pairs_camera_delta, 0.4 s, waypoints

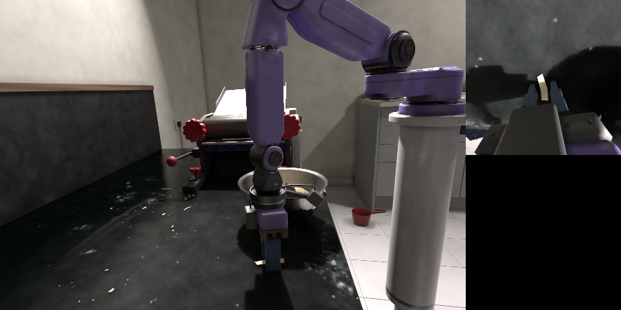R 77 211 510, 7 97 24, -7 -24 97, 29. Camera 346, -8 -97 -24

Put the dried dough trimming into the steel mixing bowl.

position x=+0 y=+0 z=+0 rotation rx=+0.0 ry=-0.1 rz=+0.0 grip=-3
